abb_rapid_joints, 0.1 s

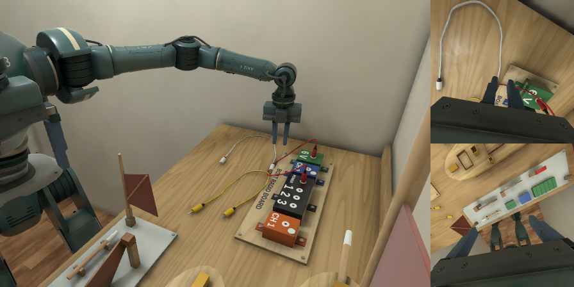R joints 109 18 -82 92 -71 103 -103, 416 -26 292, 0 0 -100, 0 -100 0, 110. L joints 87 76 -99 52 -81 79 -89, 418 659 66, 5 -3 -100, 90 44 3, 22. Torso joints 412. Base. Camera 815 -73 516, -59 64 -49, 74 68 -1
T_ROB_R: MoveAbsJ [109.1,18.0,-82.1,92.0,-70.9,102.7,-102.7], vmax, fine, tool0;
T_ROB_R: g_MoveTo 110.0;
T_ROB_L: MoveAbsJ [87.3,75.6,-98.5,51.7,-80.8,79.2,-88.8], vmax, fine, tool0;
T_ROB_L: g_MoveTo 21.5;
Set_torso [411.7];
Set_base [0.0,0.0,0.0];

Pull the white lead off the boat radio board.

T_ROB_R: MoveAbsJ [109.1,18.1,-82.1,92.0,-70.9,102.7,-102.7], vmax, fine, tool0;
T_ROB_L: MoveAbsJ [85.5,75.1,-98.7,50.2,-79.3,79.0,-87.5], vmax, fine, tool0;
